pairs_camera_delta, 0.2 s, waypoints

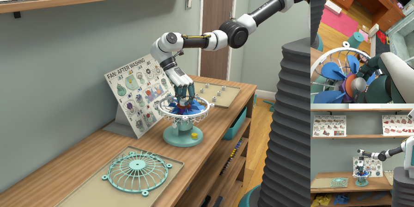R 114 -12 1141, 3 91 41, 73 26 -63, 25, tips 15 26 124, 24 65 125, 6 66 125, -10 40 62, -21 39 56. Base. Camera 627, -2 -91 -41

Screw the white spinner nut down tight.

position x=+0 y=+0 z=+0 grip=-15 thumb thumb_x=+0 thumb_y=+8 thumb_z=-2 index index_x=-1 index_y=-5 index_z=-1 middle middle_x=+0 middle_y=-5 middle_z=-2 ring ring_x=+0 ring_y=+0 ring_z=-3 little little_x=+0 little_y=+0 little_z=-2 | base forward=+0 left=+0 turn_left=+0.0
